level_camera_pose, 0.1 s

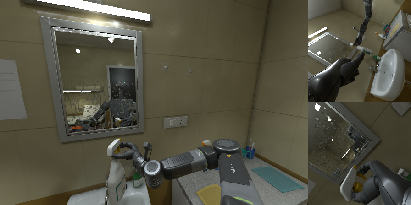R -183 318 467, -99 1 11, 11 1 99, 57, tips 13 10 124, 23 81 125, 6 83 125, -10 43 56, -22 42 51. L -433 506 79, 1 67 74, -57 61 -54, 0, tips 69 -93 79, 22 -46 75, 5 -40 69, -11 -40 69, -29 -50 79. Base. Head -48 9. Camera 1546, 0 16 99, 100 0 0
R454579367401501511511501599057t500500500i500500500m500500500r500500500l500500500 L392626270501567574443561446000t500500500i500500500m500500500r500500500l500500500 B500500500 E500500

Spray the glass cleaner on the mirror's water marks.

R454579366401501511511501599042t507510499i501497500m500495499 L392626270501567574442561446000t496498500i500500496m500498496r500500496l500500498 B507508442
